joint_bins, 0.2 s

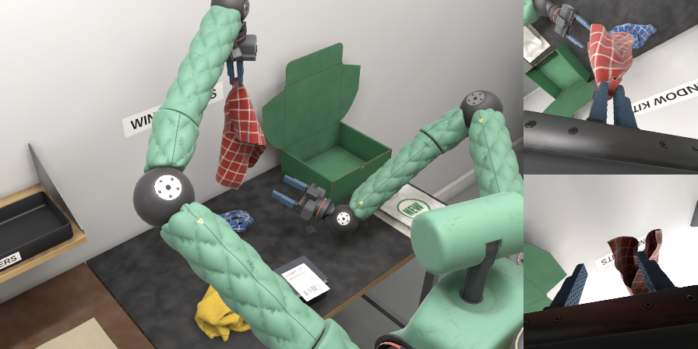R joints -66 135 44 128 -39 -70 134, 764 -123 158, 88 40 26, -41 91 0, 72. L joints 124 19 -86 71 114 -104 13, 810 -7 537, 12 -13 -98, 70 72 -1, 10. Torso joints 492. Base. Camera -289 776 1223, 63 -50 -59, -62 -78 -2

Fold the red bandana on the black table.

128 128 128 128 128 128 128 166 128 128 128 128 128 128 128 12 128 128 128 128
